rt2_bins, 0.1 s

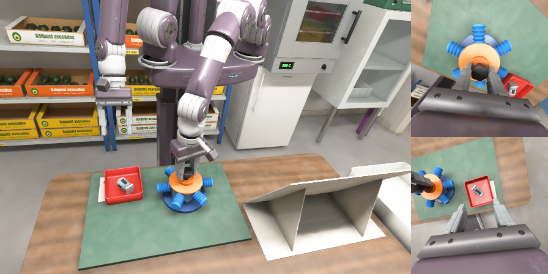R 252 -369 207, 40 -8 -91, -22 -98 -1, 60. L 396 -201 117, 0 0 -100, 13 -99 0, 36. Base. Camera 877 -432 656, -69 40 -60, 42 90 12

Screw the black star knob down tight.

0 128 128 128 128 128 128 92 128 128 128 128 128 97 183 128 128 128
